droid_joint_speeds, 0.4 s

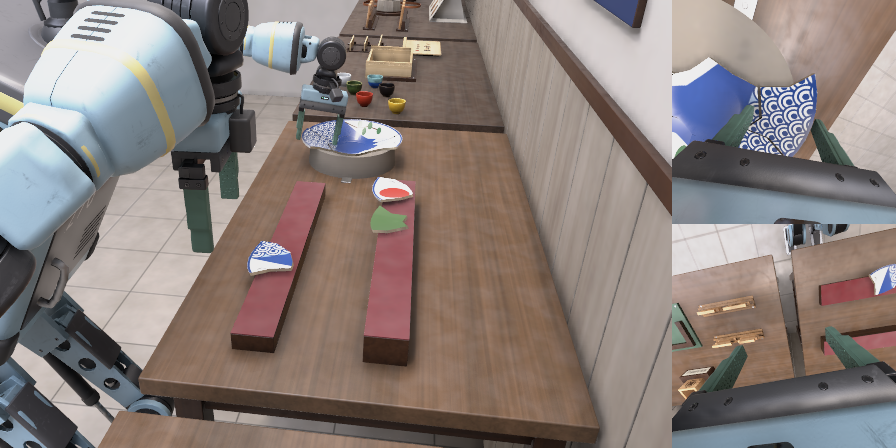R joints 141 56 -77 120 -61 110 -110, 376 -254 309, 0 0 -100, 0 100 0, 110. L joints 120 84 -99 83 94 -93 96, 398 607 66, -16 -7 -98, -98 -13 17, 81. Torso joints 397. Base. Camera 544 -831 625, -6 87 -49, 100 7 2

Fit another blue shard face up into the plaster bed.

[0.00, 0.00, 0.00, 0.00, 0.00, 0.00, 0.00, 0.00, -0.01, -0.05, 0.01, -0.08, 0.01, 0.00, -0.03, 0.27, 0.000, 0.000, 0.000, 0.000]
